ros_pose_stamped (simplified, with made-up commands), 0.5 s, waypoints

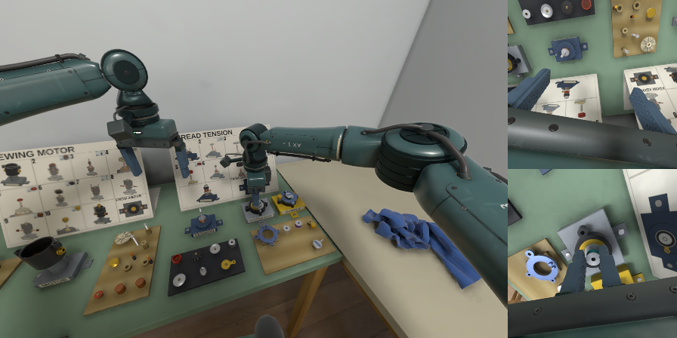R 518 29 63, 0 -1 -100, 99 15 -1, 19. L 439 252 212, 0 0 -100, 0 100 0, 110. Base. Camera 118 6 439, 84 6 -55, 7 -100 0
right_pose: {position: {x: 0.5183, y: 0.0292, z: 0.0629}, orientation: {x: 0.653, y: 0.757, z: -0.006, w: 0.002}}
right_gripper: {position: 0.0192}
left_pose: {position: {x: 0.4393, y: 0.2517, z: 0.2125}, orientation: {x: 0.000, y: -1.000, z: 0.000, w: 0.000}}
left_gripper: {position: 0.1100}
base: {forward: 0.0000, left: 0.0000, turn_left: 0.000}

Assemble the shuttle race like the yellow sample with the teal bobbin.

right_pose: {position: {x: 0.5180, y: 0.0293, z: 0.0528}, orientation: {x: 0.653, y: 0.758, z: -0.006, w: 0.003}}
right_gripper: {position: 0.0144}
base: {forward: -0.0001, left: 0.0000, turn_left: 0.000}
